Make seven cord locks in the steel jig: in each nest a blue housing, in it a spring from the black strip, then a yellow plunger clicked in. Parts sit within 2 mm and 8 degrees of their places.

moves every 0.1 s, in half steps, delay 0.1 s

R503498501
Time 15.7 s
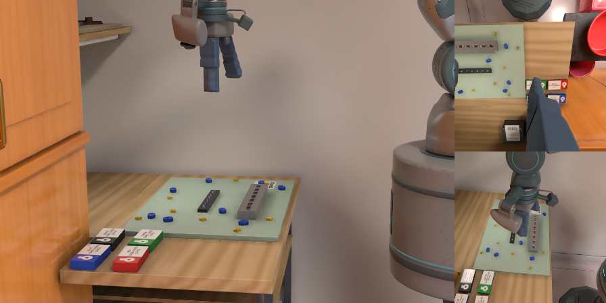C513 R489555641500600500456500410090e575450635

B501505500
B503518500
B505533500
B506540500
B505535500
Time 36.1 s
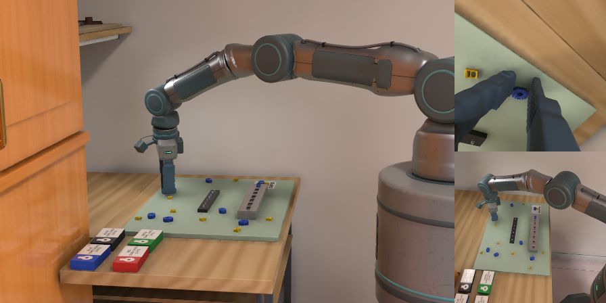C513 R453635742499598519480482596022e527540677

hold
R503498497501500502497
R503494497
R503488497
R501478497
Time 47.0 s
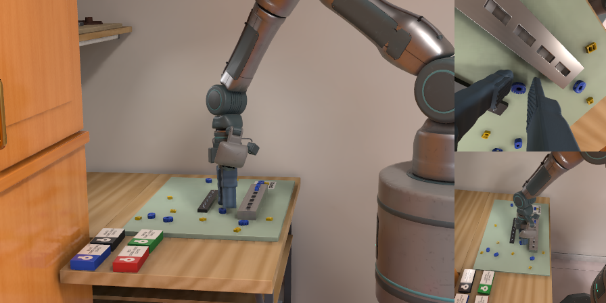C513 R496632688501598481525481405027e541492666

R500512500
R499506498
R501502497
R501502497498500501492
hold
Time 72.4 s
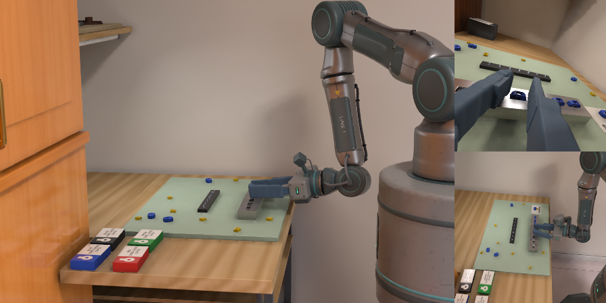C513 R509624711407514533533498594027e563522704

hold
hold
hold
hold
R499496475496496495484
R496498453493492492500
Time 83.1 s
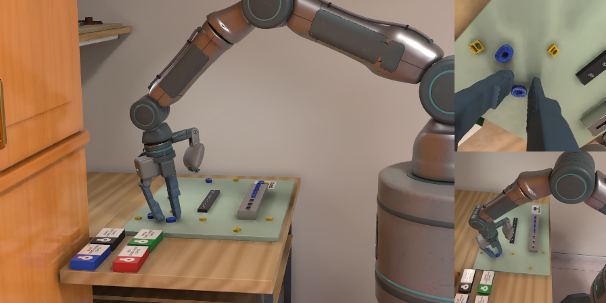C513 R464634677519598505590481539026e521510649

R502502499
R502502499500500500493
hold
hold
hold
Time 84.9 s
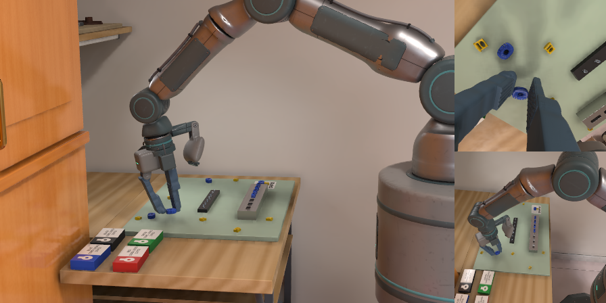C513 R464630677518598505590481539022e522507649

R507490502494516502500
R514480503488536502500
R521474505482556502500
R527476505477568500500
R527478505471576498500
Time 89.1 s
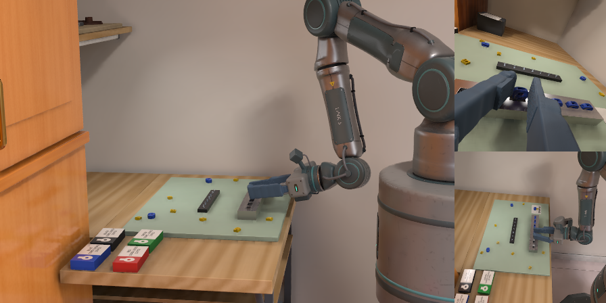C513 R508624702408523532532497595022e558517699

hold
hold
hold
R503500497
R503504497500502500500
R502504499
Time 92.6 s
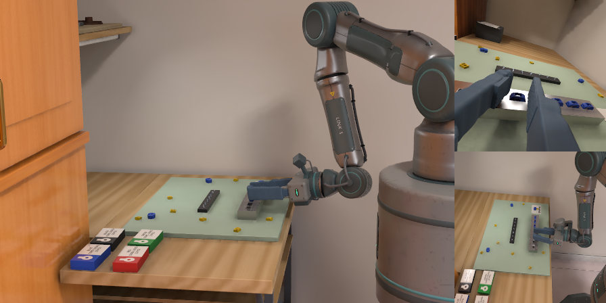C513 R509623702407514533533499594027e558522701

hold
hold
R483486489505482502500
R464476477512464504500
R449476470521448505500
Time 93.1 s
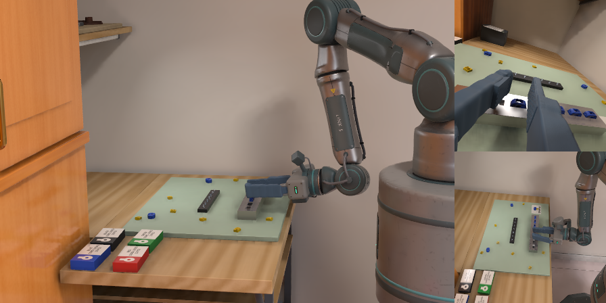C513 R506621701404513525525497597027e558521701

R438480465527436505500
R438484463537430504500
R442490463545428501500
R447494464551430499500
R452498466555432499500
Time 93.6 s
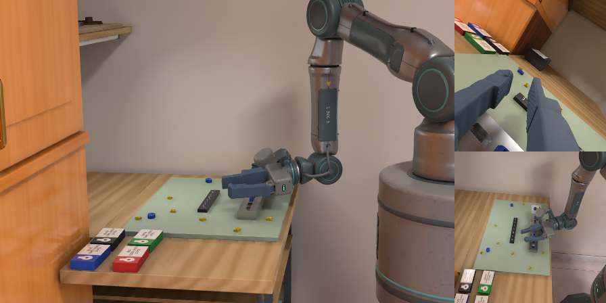C513 R489618691407513466463462585027e559517699

R455500469555434499500
R456504473557436499500
R459506474559438498500
R459508474559440500500
R460508476559440500500
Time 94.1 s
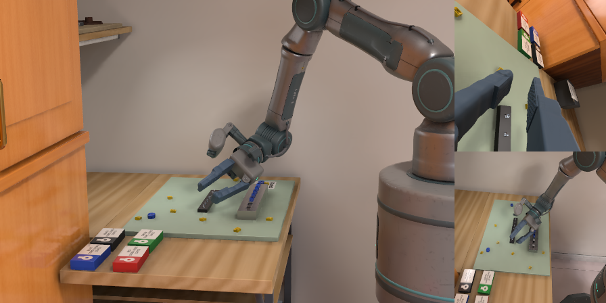C513 R477620685439542433430433522027e549512690

R460510478561440499500
R459512481562442501500
R458512483560442502500
R458514483560440502500
R456516484561440504500
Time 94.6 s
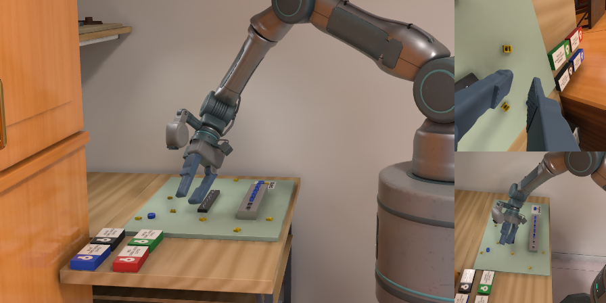C513 R467623681472574440437438454027e539508678

R454518485559440504500
R455520487556440503500
R460520489548448504500
R467518491537458504500
R479514495524472502500
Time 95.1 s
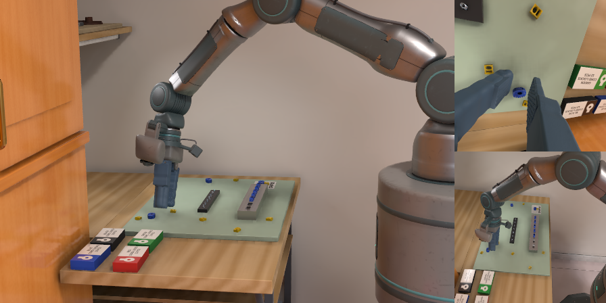C513 R454630677493597476480475405027e526508659

R488510496513482502500
R497504497507492502500
hold
hold
hold
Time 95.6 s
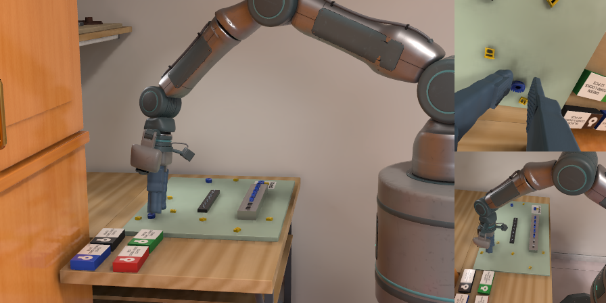C513 R452631676494598482488481403027e525509657

hold
hold
R504498501
R505498502
R504498501
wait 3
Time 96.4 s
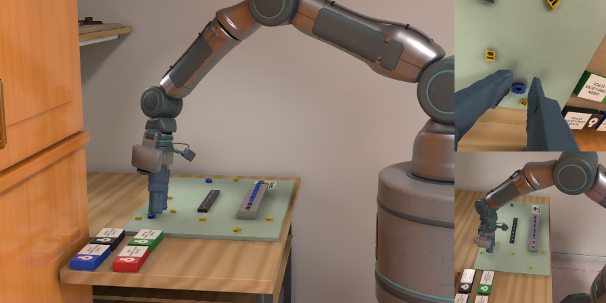C513 R452631677494598482488481403027e525509657

R502506499499498498500
R500516500
R500518500
R502512499
R502504499
R502502499
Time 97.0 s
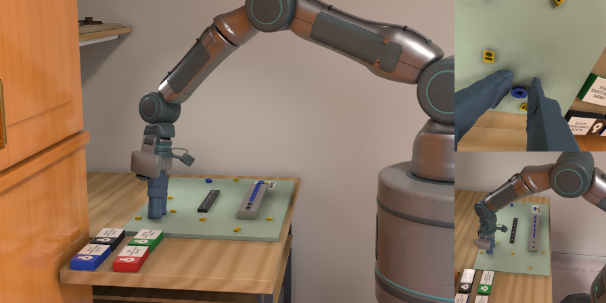C513 R452635677495598481489481403027e524512658

R502502499500500500492
hold
hold
hold
hold
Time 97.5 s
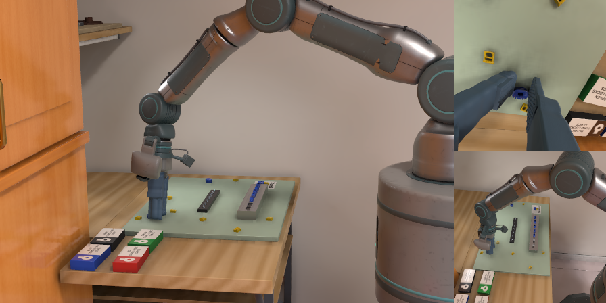C513 R452635677495598481489481402022e523512658

R504496499
R504492499
R502484499
R502476499
R502474499
R502476499
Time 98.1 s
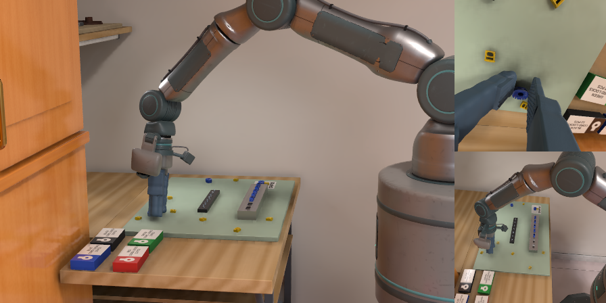C513 R452632677495598481489481403022e525509657

hold
R502494499
hold
hold
R513488500489512500500
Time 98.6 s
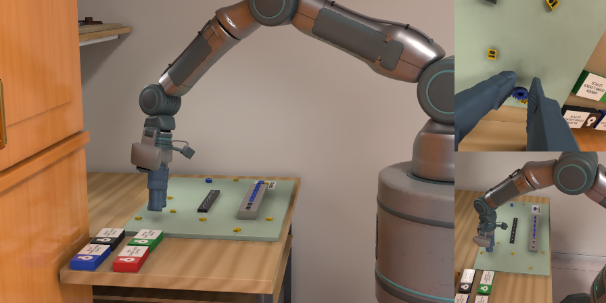C513 R452630677495598481489481403022e525509657

R523480500477528500500
R537476502463542498500
R544476503452552496500
R546478505446558496500
R546480505441560496500
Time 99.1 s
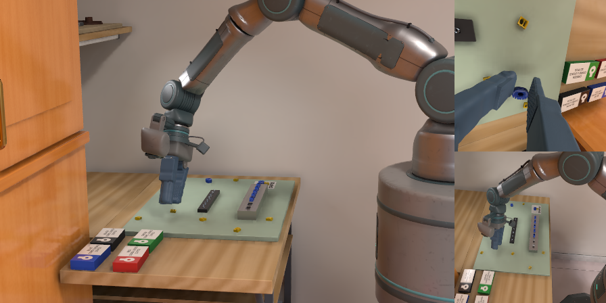C513 R460625678486589457457455421022e530506665

R546482503439562496500
R546482503439562496500
R544484505440560498500
R541484507440560498500
R539486509440560498500
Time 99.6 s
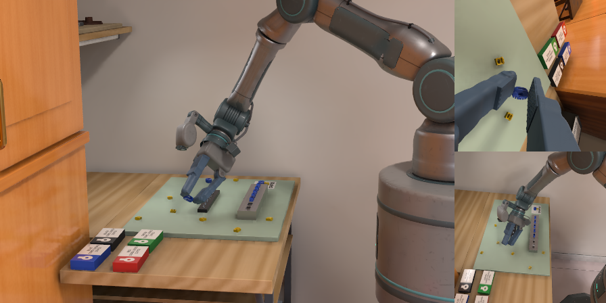C513 R472621679455558432429431489022e542508681

R539486509440560498500
R542488510440560498500
R541490513442562499500
R541494515444564499500
R544496516446564498500
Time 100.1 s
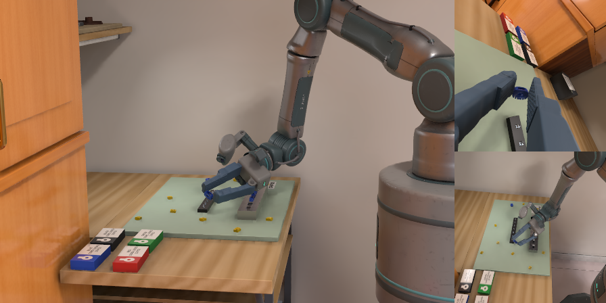C513 R483619684416521450447451569022e554514695

R549496518448566497500
R552500522451568494500
R559506523457572492500
R562510524463574492500
R559514523474566492500
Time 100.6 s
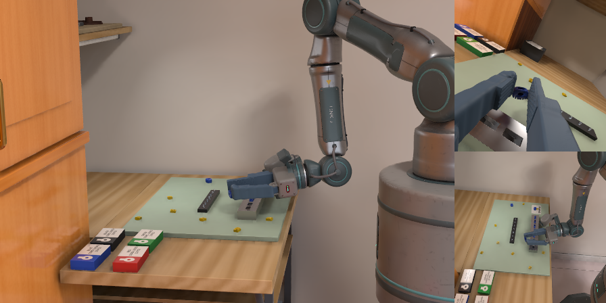C513 R498620690401515505503490599022e556516698

R551518518484552491500
R536516512493536492500
R524512508498522494500
R510506503499510498500
hold
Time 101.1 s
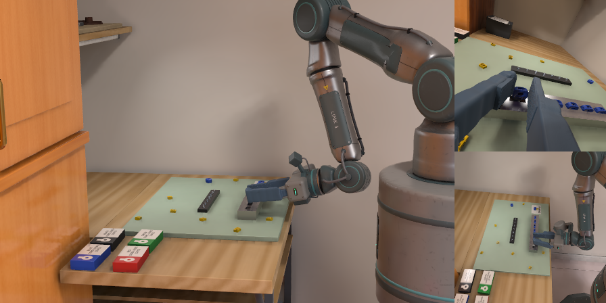C513 R507624694408522532532496595022e552519696

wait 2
R501496497
hold
R501500497
R499504496502500499500
R499504496
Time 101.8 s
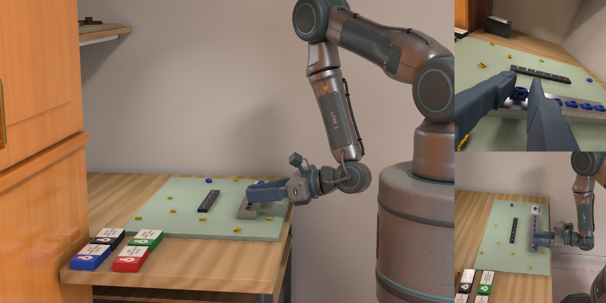C513 R507624694408522532532496595022e551520695

R499502496
hold
hold
R499500498
hold
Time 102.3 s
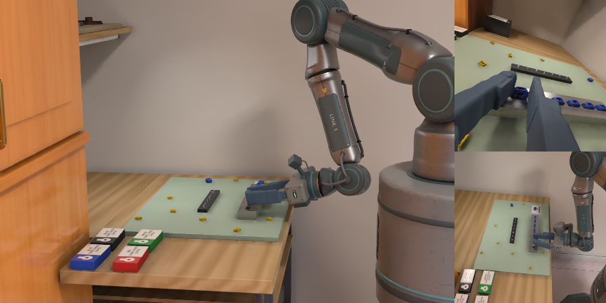C513 R507625694408522532532496595022e551521695

hold
R501502497501500502500
R501502497502500506500
R502502499501500508500
R504502499501500508500
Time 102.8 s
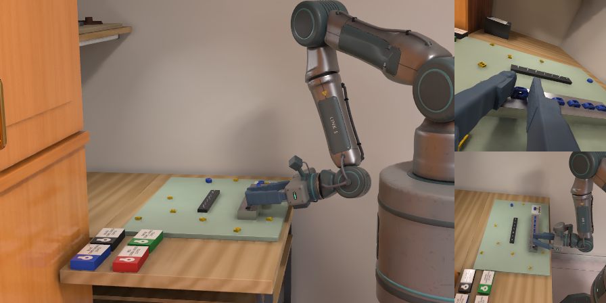C513 R507625694407519532532496595022e550522696

R504502499503500508500
R504502499502500506500
hold
hold
R504498499
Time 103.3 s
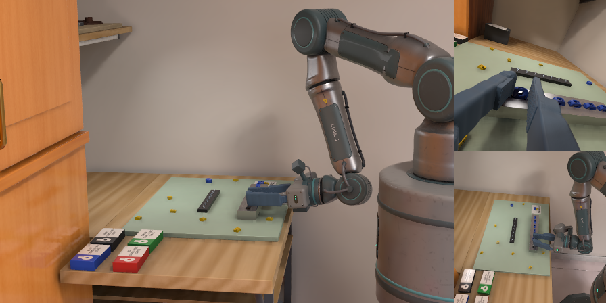C513 R507625694406513532532498595022e551527698

R503494497502500499500
R503488497
R501484496503498501500
R495478491510484498500
R489474483520470497500
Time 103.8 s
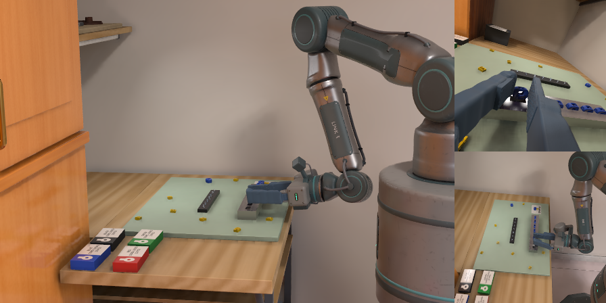C513 R507623693406513531531496595022e551526698

R485474476535454498500
R480478469548444498500
R480482469557438499500
R482486468562436501500
R487490469565436504500
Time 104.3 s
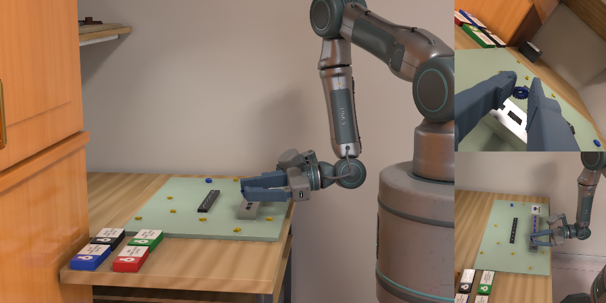C513 R502618687401511490487458590022e562517701

R488494472566438506500
R491496474567440508500
R491498476567440508500
R492500477565438510500
R493500479564438511500
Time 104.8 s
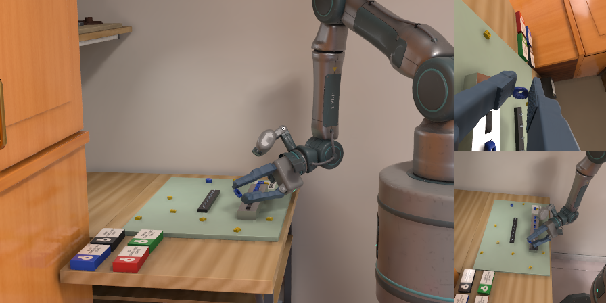C513 R499617680418525448455416531022e563509698

R493500479564438511500
R495502481562438512500
R494502483560436512500
R495504485558436513500
R494504483556434514500
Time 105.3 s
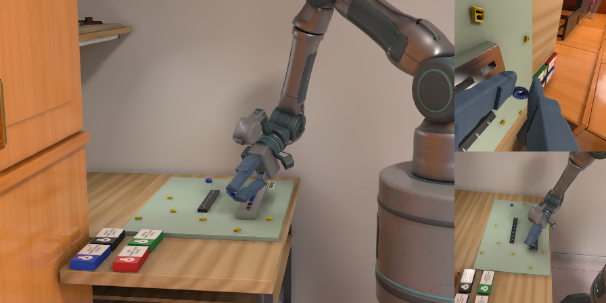C513 R497619676454556431473417451022e555498686

R495504485554432515500
R495504487552430515500
R495504487550428516500
R493504488548426515500
R493506488545426513500
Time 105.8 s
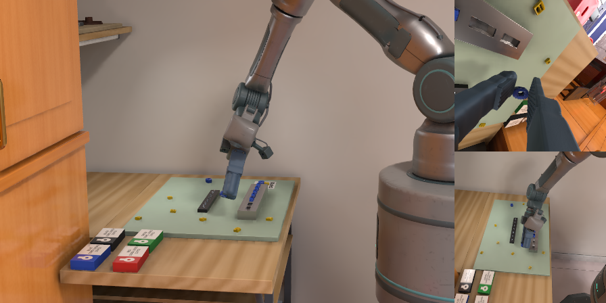C513 R496620673483580442524447419022e549492675

R492506490543424512500
R492506490540422511500
R492504490536420511500
R492506490533420509500
R492506490533418509500
